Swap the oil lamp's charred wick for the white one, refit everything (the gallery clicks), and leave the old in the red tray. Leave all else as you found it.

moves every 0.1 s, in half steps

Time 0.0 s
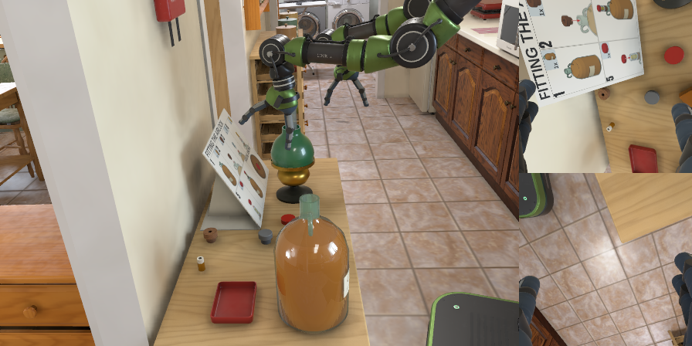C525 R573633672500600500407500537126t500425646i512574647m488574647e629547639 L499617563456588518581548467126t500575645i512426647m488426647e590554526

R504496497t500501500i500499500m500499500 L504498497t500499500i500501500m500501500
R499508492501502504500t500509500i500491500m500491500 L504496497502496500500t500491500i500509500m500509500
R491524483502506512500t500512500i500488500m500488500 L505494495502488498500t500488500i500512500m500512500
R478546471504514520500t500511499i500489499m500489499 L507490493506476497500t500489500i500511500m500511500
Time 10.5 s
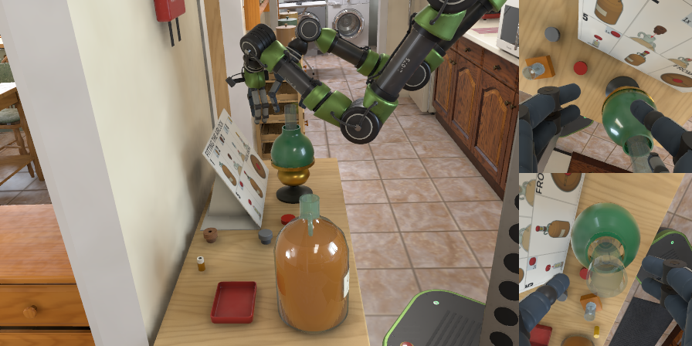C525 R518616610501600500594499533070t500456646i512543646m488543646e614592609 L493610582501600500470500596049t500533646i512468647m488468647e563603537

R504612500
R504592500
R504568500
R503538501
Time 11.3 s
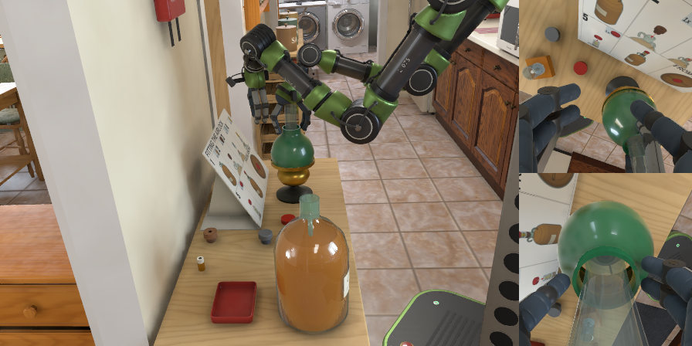C525 R518632610500600500594500533069t500456646i512542646m488542646e619597609 L493610582501600500470500596049t500533646i512468647m488468647e563603537

Rt500512500i500488500m500488500
Rt500508500i500494500m500494500
Rt500503499i500498500m500499500
Rt500508498i500495499m500495499
Rt500513497i500491498m500491498
hold
Rt500514497i500488498m500489498
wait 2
R504484498
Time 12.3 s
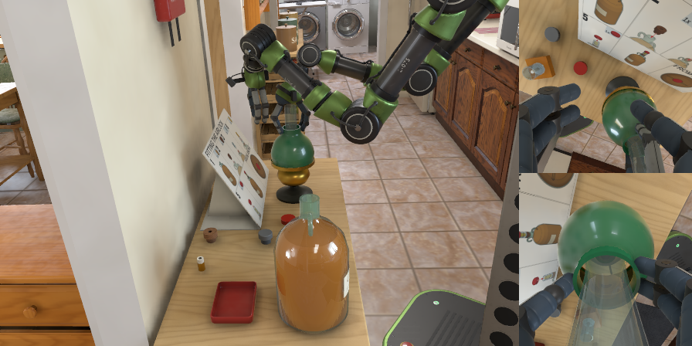C525 R518632610501600500594499533054t500464645i512535646m488535646e619597609 L493610582501600500470500596049t500533646i512468647m488468647e563603537

R504468498
R502436499
R503408501
R503382501
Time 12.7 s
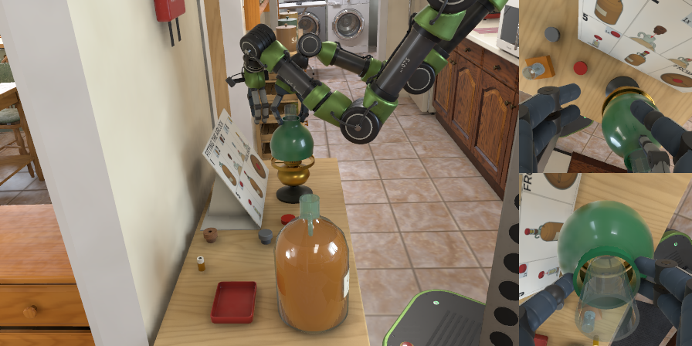C525 R518622610500600500594500533054t500464645i512535646m488535646e617595609 L493610582501600500470500596049t500533646i512468647m488468647e563603537

R503366501
R503360501
R503358501
R504358500
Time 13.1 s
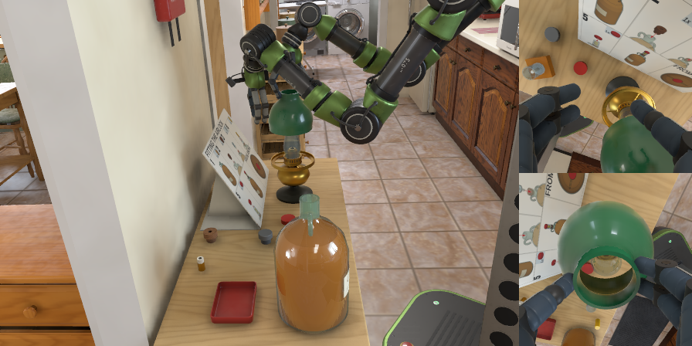C525 R518599610500600500594500533054t500464645i512535646m488535646e610589609 L493610582501600500470500596049t500533646i512468647m488468647e563603537

R505360506 L505496502
R512372523 L515494512503498501500
R520388546 L530492527504498503500
R530416579500502500500 L552490552506496503500
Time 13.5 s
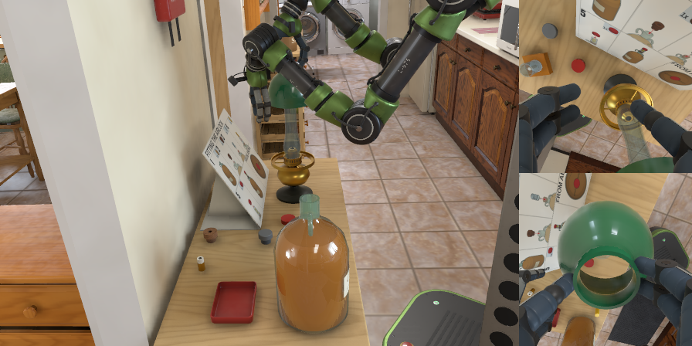C525 R520579614500600500594500533054t500464645i512535646m488535646e603580611 L495610584500600501470499595049t500533646i512468647m488468647e564604537

R539446604 L569486572509494504500
R544486619 L581484586
R546522618 L584482591
R541560600 L583484590499502498500
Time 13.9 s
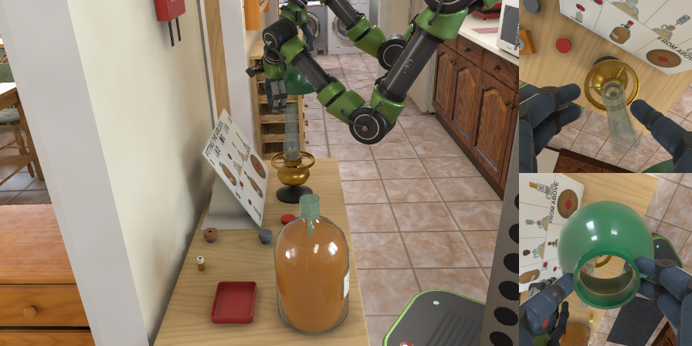C525 R526577633500600500595500532054t500464645i512535646m488535646e604579621 L507607599498600505467495594049t500533646i512468647m488468647e570606541

R535592579501502502500 L579486583495504498500
R528612558 L566490565492506497500
R523624544 L550492548492504497500
R521628536 L530494527
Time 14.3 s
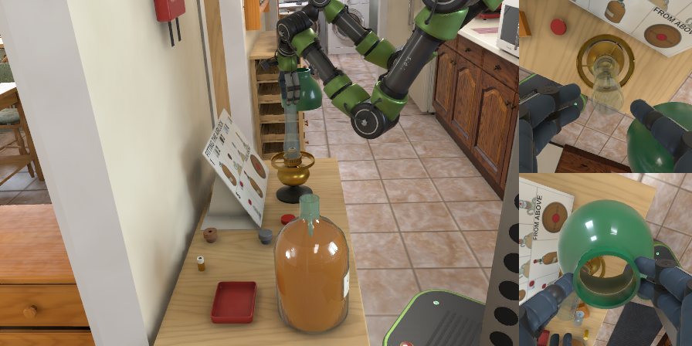C525 R531596643499600500595501532054t500464645i512535646m488535646e613589625 L518606609500600500470500595049t500533646i512468647m488468647e573605547

R519630533500500500500
R521630532
R521630532
R519628533
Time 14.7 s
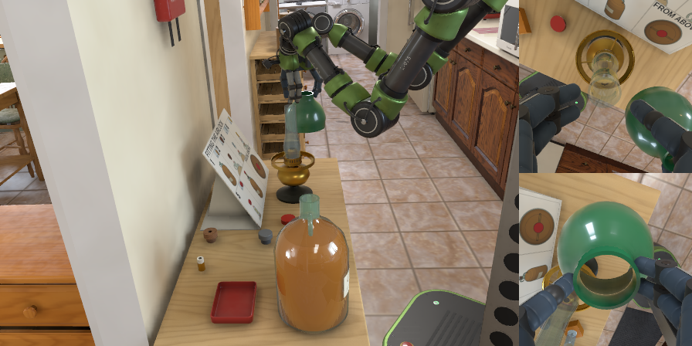C525 R534619649500600500595500532054t500464645i512535646m488535646e623597625 L519605610500600500470500595049t500533646i512468647m488468647e573605549

R519628533
R518628531
R517630527
R515632519
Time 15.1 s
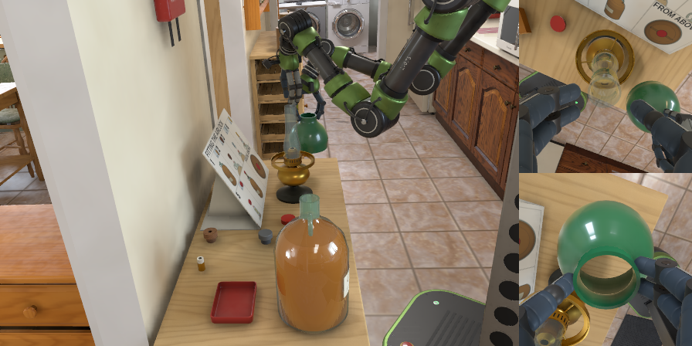C525 R536641654500600500595500532054t500464645i512535646m488535646e630601625 L519605610500600500470500595049t500533646i512468647m488468647e573605549

R512630514
R508616507
R505596504501502502500
R503568501
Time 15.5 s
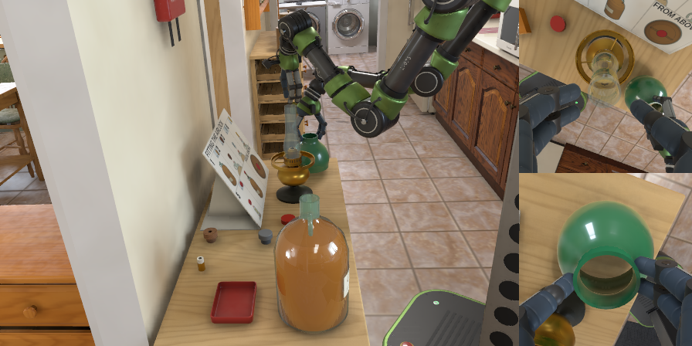C525 R537660656500600500595500531054t500464645i512535646m488535646e633603624 L519605610500600500470500595049t500533646i512468647m488468647e573605549

R502544499
hold
hold
hold
hold
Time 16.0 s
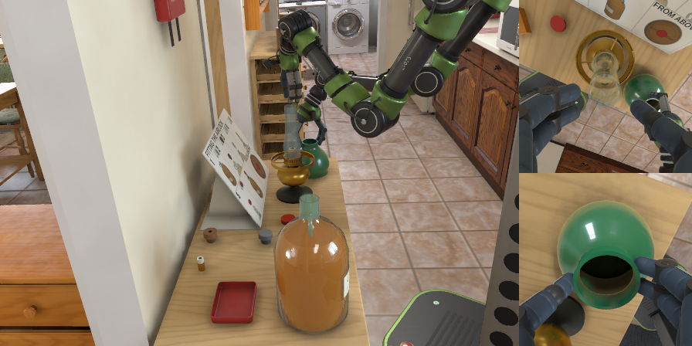C525 R537664656499600500595501531054t500464645i512535646m488535646e633603624 L519605610500600500470500595049t500533646i512468647m488468647e573605549

hold
hold
L500500500
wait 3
R504500498t500510499i500491499m500492499 L503512496500502500500
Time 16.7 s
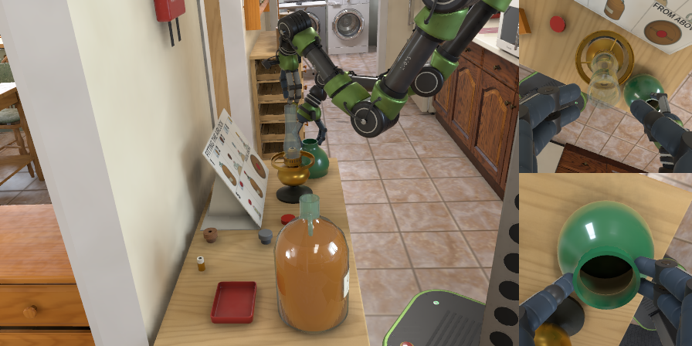C525 R537664656499600500595501531054t500464645i512535646m488535646e633603624 L518606610500600500470500595049t500533646i512468647m488468647e573605549

Rt500503500i500497500m500497500 L503526494
Rt500499500i500501500m500501500 L503546492
Rt500498500i500502500m500502500 L502558495
Rt500498500i500504500m500504500 L503556496
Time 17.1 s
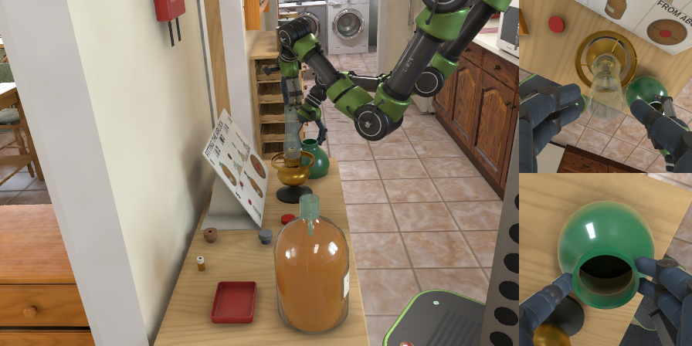C525 R537665656499600500595501531057t500462645i512536646m488536646e633603624 L518612609500600500471500596049t500533646i512468647m488468647e576607546

R502496499t500497500i500505500m500505500 L502544499t500495500i500504500m500504500
R503478501t500494500i500506500m500506500 L502526499t500488500i500512500m500512500
R503456501m500505500 Lt500488500i500512500m500512500
R500422500 Li500508500m500508500
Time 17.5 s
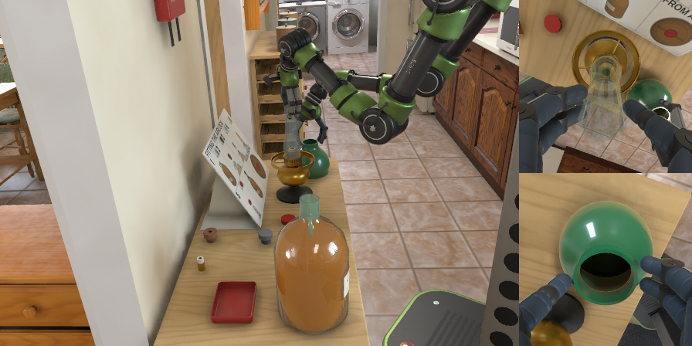C525 R537662656499600500595501531068t500457645i512542646m488542646e633603624 L518618609500600500471500596033t500525646i512476647m488475647e578608544

R500396500 Lt500496498i500501499m500502499
R500378500 Lt500491496i500504498m500505498
R502378499 Lt500487495i500508497m500509497
R502398499 Li500509497
